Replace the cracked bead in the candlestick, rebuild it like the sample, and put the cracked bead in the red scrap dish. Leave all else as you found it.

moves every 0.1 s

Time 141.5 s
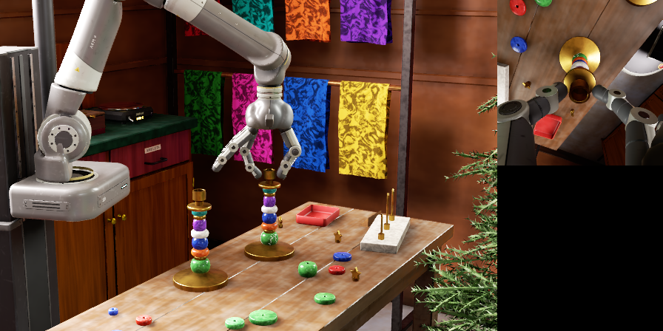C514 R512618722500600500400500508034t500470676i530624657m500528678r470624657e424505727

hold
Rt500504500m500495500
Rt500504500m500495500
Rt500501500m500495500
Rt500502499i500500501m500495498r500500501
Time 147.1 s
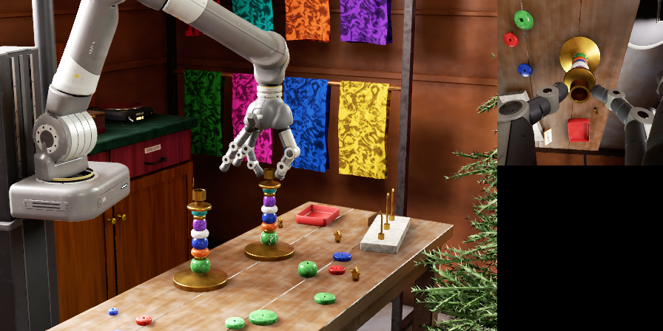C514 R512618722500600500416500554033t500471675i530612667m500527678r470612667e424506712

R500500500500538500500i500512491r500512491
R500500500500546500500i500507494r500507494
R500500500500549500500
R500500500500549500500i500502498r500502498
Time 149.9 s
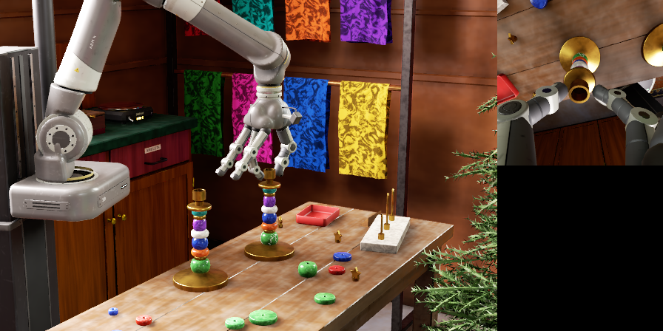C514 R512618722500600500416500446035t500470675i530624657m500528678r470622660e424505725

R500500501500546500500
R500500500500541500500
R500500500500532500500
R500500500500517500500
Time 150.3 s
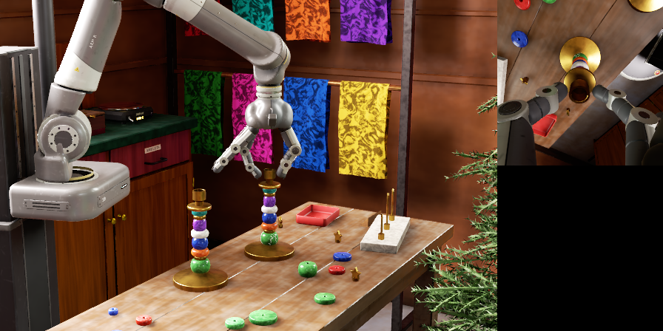C514 R512618722500600500400500500035t500470675i530624657m500528678r470622660e424505727

hold
hold
Rt500504500m500495500r500503497
hold
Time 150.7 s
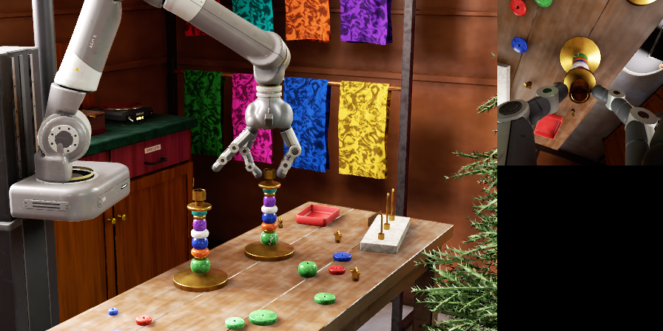C514 R512618722500600500400500509031t500472675i530624657m500526678r470621660e424505727

Rm500495500
Rt500504501m500495500
Rt500499500m500495500
Rt500502499m500495498
Rt500508497i500495504m500487495r500500499
Rt500513496i500493506m500480492r500496503
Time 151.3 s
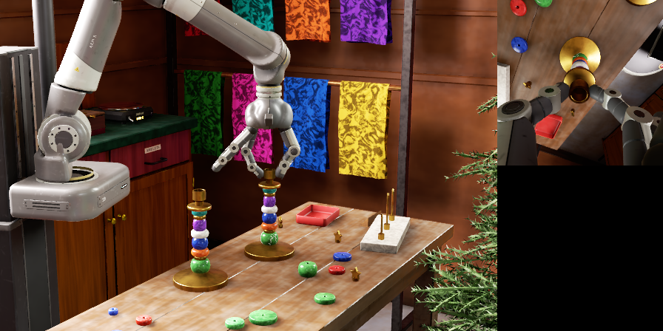C514 R512618722500600500400500509024t500474675i530623658m500521678r470620661e424505727

R500500500500496500500t500514496i500492506m500480492r500494505
R500500500500483500500i500492506m500479492r500495504
R500500500500469500500i500492506r500496503
R500499499500459500500i500492505
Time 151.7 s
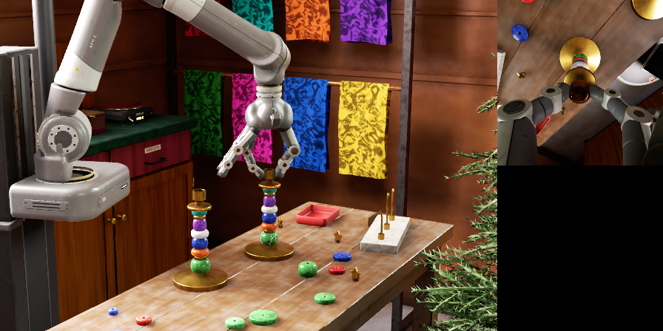C514 R512618722500600500401500483022t500475675i530613666m500521678r470612668e424505727

R500499499500454500500i500492505r500497502
R500500499500452500500t500514495i500492505
R500500500500452500500i500492505
R500500500500452500500i500492505r500499501
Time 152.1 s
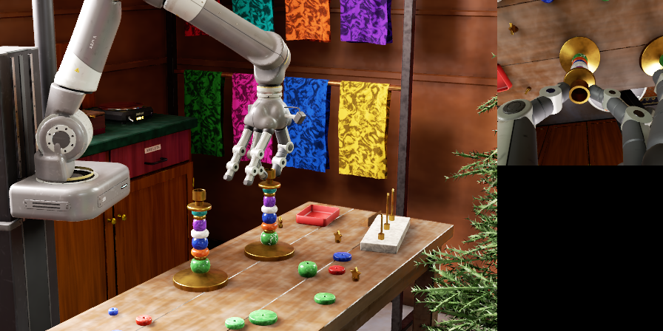C514 R513618722500600500438500422022t500475675i530603672m500521678r470608670e424505725

R500500500500451500500
R500499500500451500500
R500499500500452500500
R500500499500452500500
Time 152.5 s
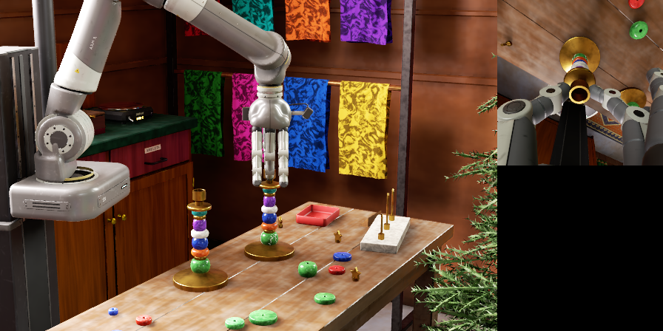C514 R513618722500600500499500400022t500475675i530598675m500521678r470607671e424505723

R500500500500452500500
R500499500500452500500
R500499500500452500500
R500500500500452500500
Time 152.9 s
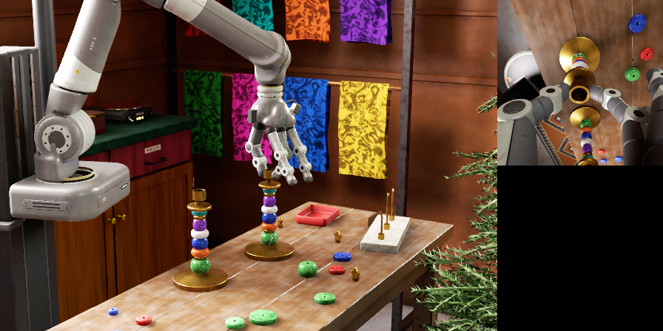C514 R513618722500600500573500432022t500475675i530598676m500521678r470606672e424505721

R500500500500452500500
R500499500500452500500
R500499500500452500500
R500500500500452500500
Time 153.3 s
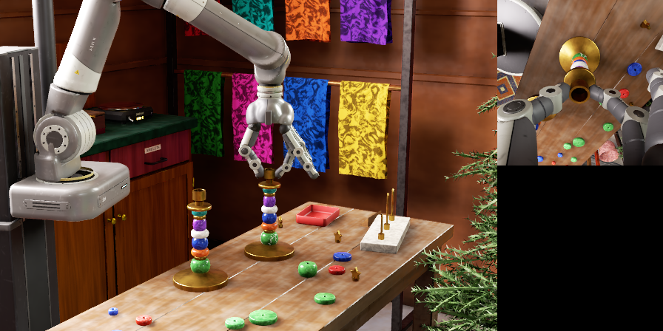C514 R513618722500600500600500490022t500475675i530598676m500521678r470606672e424505719

R500500500500452500500
R500499500500451500500
R500499500500452500500
R500500500500452500500
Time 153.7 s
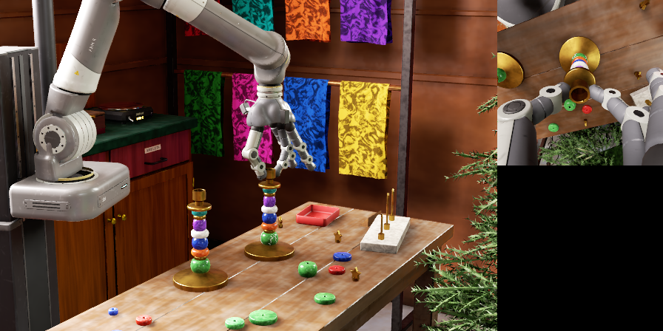C514 R513618722500600500574500567022t500475675i530598676m500521678r470606672e424505718

R500500500500452500500
R500499500500452500500
R500499500499451500500
R500500500499451500500
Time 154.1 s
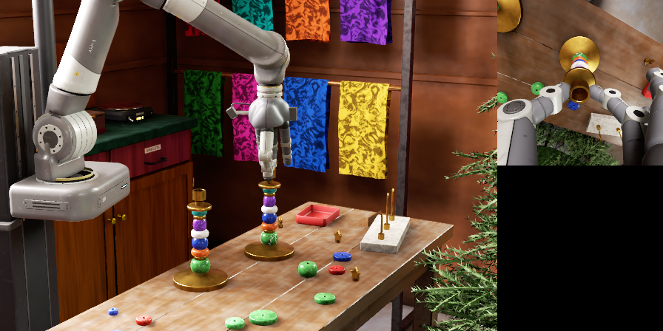C514 R513618722500600500508500600022t500475675i530598676m500521678r470606672e424505716

R500500500500452500500
R500499500500451500500
R500499500500450500500e500501491
R500500500500455500500
